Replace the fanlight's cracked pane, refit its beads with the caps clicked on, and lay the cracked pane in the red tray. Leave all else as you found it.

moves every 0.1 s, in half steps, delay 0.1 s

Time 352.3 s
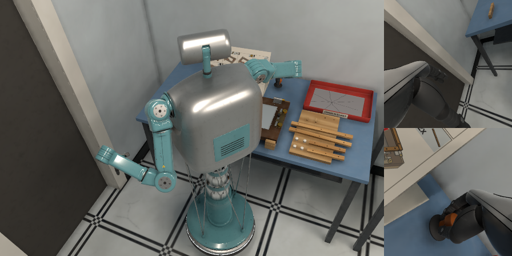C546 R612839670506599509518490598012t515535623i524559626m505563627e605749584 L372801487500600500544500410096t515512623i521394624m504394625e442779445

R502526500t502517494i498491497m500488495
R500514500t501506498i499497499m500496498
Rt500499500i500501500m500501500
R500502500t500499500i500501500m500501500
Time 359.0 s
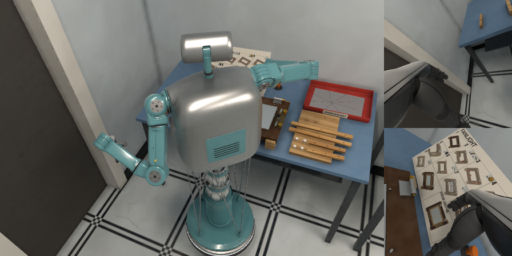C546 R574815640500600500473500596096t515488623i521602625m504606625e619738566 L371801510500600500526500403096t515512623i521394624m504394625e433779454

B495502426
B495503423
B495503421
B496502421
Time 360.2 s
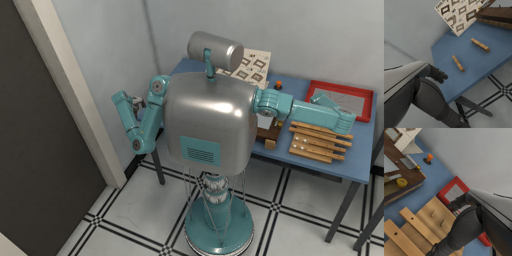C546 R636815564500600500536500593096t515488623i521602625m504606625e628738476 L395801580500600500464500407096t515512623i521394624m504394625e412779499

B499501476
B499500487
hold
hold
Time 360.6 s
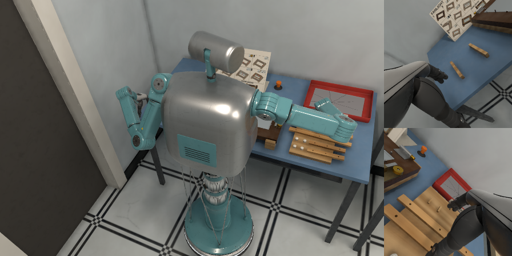C546 R639815555500600500542500591096t515488623i521602625m504606625e625738466 L400801586500600500458500409096t515512623i521394624m504394625e411779505

hold
hold
hold
hold
hold
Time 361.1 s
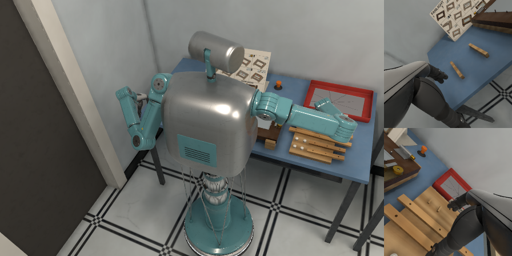C546 R639815555500600500541500591096t515488623i521602625m504606625e625738466 L400801585500600500458500409096t515512623i521394624m504394625e411779504

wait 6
R515500512t500509501i500498500m500495500
R533500526t500515501i500492500m500490500
R556500540t500516501i500491500m500487500
R567500549500502500500t500513500i500493499m500487500
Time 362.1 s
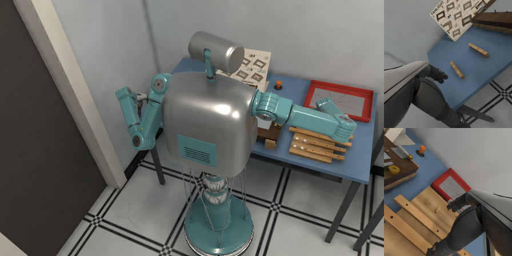C546 R642815557500600500541500591089t515496624i521598627m504602625e625740468 L400801585500600500458500409096t515512623i521394624m504394625e411779504

R560498545t500513500i500492499m500487500
R543498533t500507500i500490499m500488500
R523500514t500506500i500489500m500495500
R508500505i500495500m500495500
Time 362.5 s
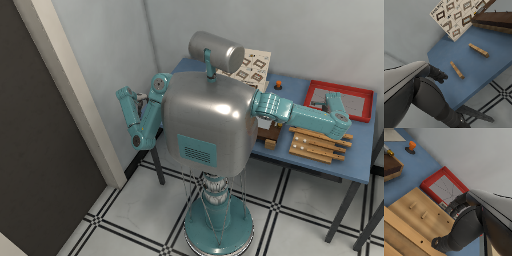C546 R654815566499600500542501591059t515511624i521586625m504585625e624746477 L400801586500600500458500409096t515512623i521394624m504394625e411779504

Ri500499500m500499500
Rt500508500i500496500m500496500
Rt500500501i500499500m500499500
R498512496t500504500i500495500m500498500
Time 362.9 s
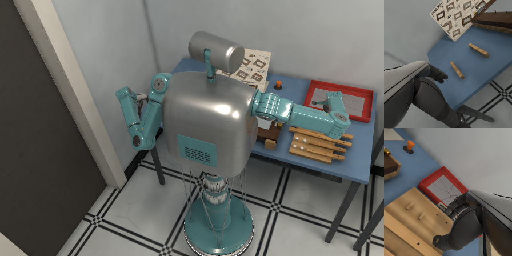C546 R655815566500600500542500591051t515515624i521581625m504581625e624746478 L400801585500600500458500409096t515512623i521394624m504394625e411779504

R495530489i500496500m500496500
R492558481t500505500i500495500m500495500
R489582475500502498500t500503500i500496500m500495500
R489592475t500501500i500499500m500499500
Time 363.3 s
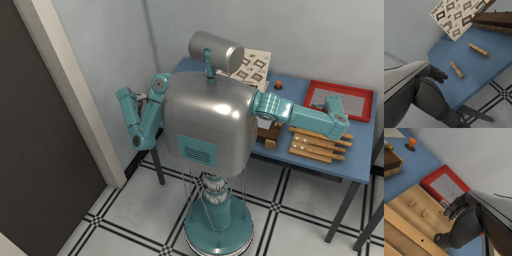C546 R654821564500600500542500591042t515519624i521575625m504577625e623748478 L400801585500600500458500409096t515512623i521394624m504394625e411779504

R494582483t500507499i500495500m500498500
R499564494t500501500i500499500m500498500
R498544498t500503500i500498500
R498526500t500497500i500502500
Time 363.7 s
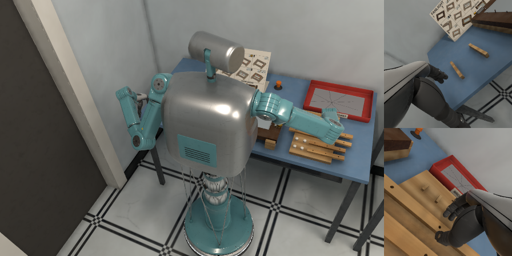C546 R652838561500600500543500590034t515524624i521571625m504574625e620756479 L400801585500600500458500409096t515512623i521394624m504394625e411779504

Ri500501500
hold
R502500500
Rt500505500i500495500m500495500
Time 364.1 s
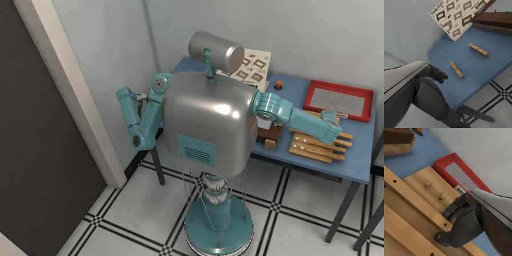C546 R652841561500600500543500590036t515521624i521573625m504573625e619757480 L400801585500600500458500409096t515512623i521394624m504394625e411779504

Rt500505500
Ri500495500m500495500
Rt500504500i500495500m500495500
Ri500495500m500495500
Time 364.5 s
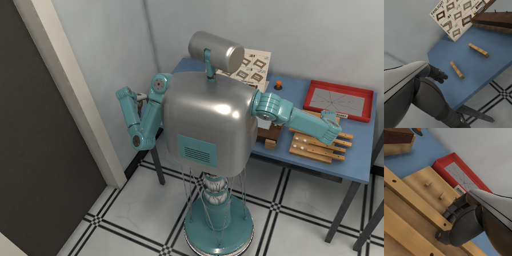C546 R652841561501600500543500590028t515525624i521568625m504568625e619757481 L400801585500600500458500409096t515512623i521394624m504394625e411779504

Rt500503500i500495500m500495500
Rt500504500i500495500m500495500
Rt500502499i500498499m500500499
Rt501509498i500495498m500498499
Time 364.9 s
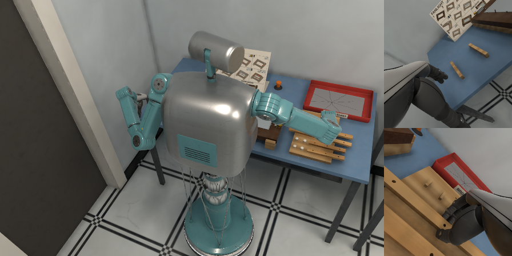C546 R652841561501600500543500590021t515527624i521563625m504564625e619757480 L400801586500600500458500409096t515512623i521394624m504394625e411779504

Rt501516496i500491497m500496498
Rt501517495i499490497m500495498
Ri499489497m500494498
Rt501516495
Ri500488496
hold
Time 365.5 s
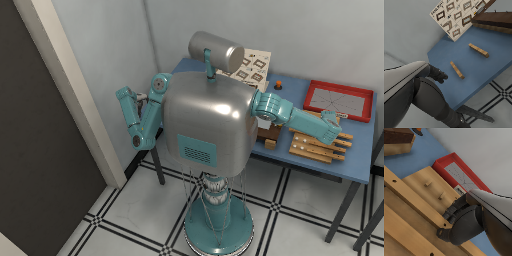C546 R652841561501600500543500590019t515529624i521563625m504563625e619757480 L400801585500600500458500409096t515512623i521394624m504394625e411779504

hold
R500488500
R500474500
R500456500
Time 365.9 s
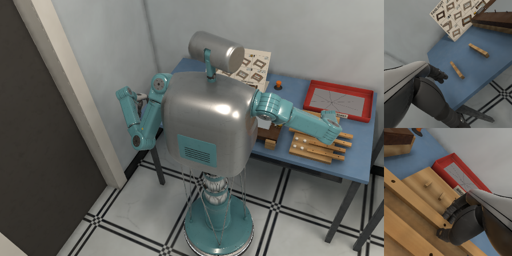C546 R652839561501600500543500590019t515529624i522562625m504563625e619757480 L400801586500600500458500409096t515512623i521394624m504394625e411779504

R500440500
R500414500
R496398504
R474404517
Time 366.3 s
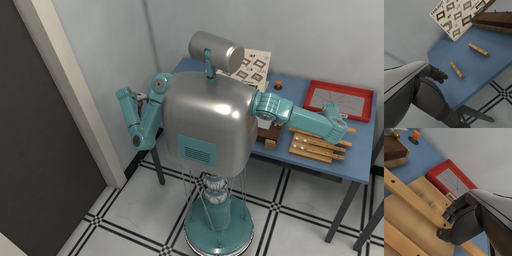C546 R652825561501600500543500590019t515529624i522562625m504563625e622751476 L400801586500600500458500409096t515512623i521394624m504394625e411779504

R448426535
R424458552e502504522
R411484563
R405496566
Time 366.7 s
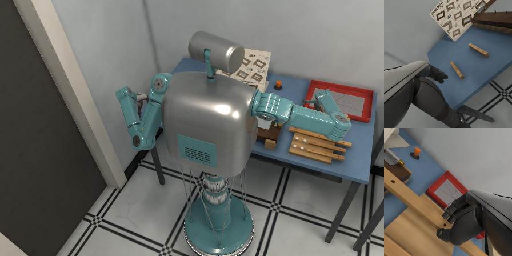C546 R641812569501600500543500590019t515529624i522562625m504563625e624746475 L400801585500600500458500409096t515512623i521394624m504394625e411779504

R405498566
R405498566
R405498566
R403498566
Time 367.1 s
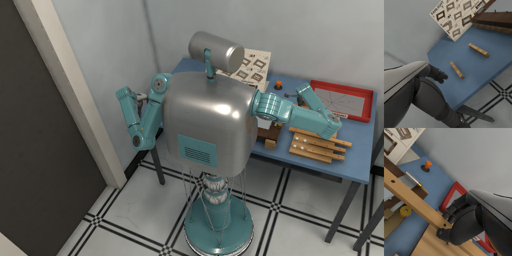C546 R621812583500600500543500590019t515529624i522562625m504563625e620755486 L400801585500600500458500409096t515512623i521394624m504394625e411779504

R403498564500498500500
R405498564
R407498565e456524578
R405498566e451518579
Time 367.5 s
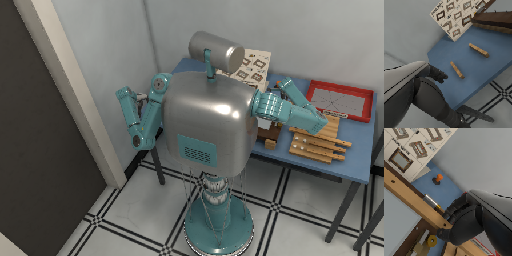C546 R601811596500600500542500591019t515529624i522562625m504563625e612763501 L400801585500600500458500409096t515512623i521394624m504394625e411779504

R405498566e445516579
R403498564e440514576
R405498564e436508574
R409498563e432502569
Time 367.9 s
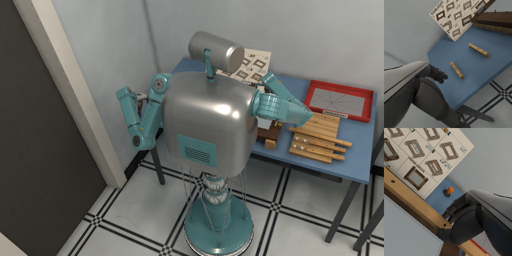C546 R581811610500600500542500591019t515529624i522562625m504563625e601767518 L400801586500600500458500409096t515512623i521394624m504394625e411779504

R416504557e433498561
R435522543
R459542528
R483550512t503517496
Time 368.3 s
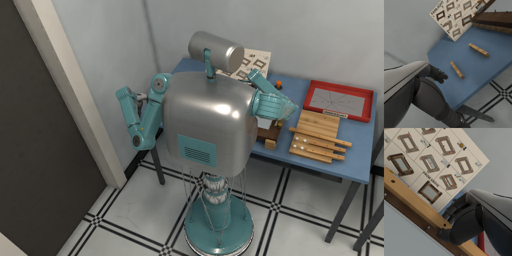C546 R565814620501600499542500591019t515529624i522562625m504563625e587767531 L400801586500600500458500409096t515512623i521394624m504394625e411779504

R494546503
R498530500
hold
hold
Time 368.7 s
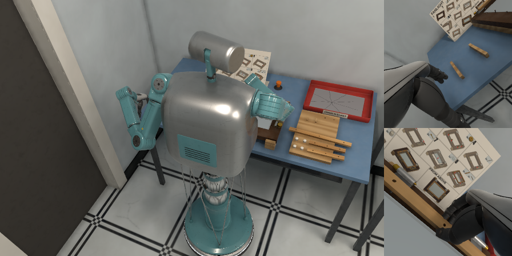C546 R564822621501600500542500591019t516529625i522562625m504563625e583769532 L400801585500600500458500409096t515512623i521394624m504394625e411779504

hold
R502500500502498500500
R504504500
R504508502500498500500t501517495i499489497
R502510500
